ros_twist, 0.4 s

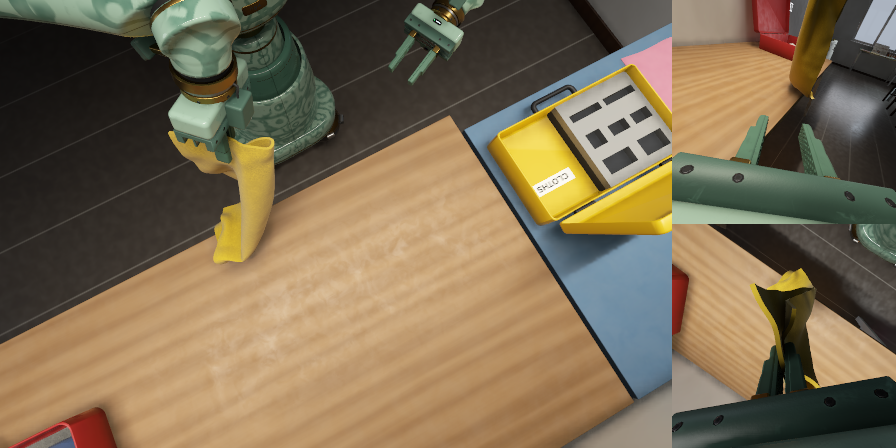R 537 -198 368, 17 -22 -96, -64 71 -28, 5. L 469 182 167, 34 -91 -25, -94 -35 0, 39. Base. Camera 797 -168 874, -17 10 -98, 51 86 -1

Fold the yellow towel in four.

right_twist: {linear: {x: 0.008, y: 0.069, z: -0.011}, angular: {x: 0.00, y: 0.01, z: -0.26}}
right_gripper: {position: 0.003}
left_twist: {linear: {x: 0.000, y: 0.000, z: 0.000}, angular: {x: 0.00, y: 0.00, z: 0.00}}
left_gripper: {position: 0.039}
cmd_vel: {linear: {x: 0.000, y: 0.000}, angular: {z: 0.000}}
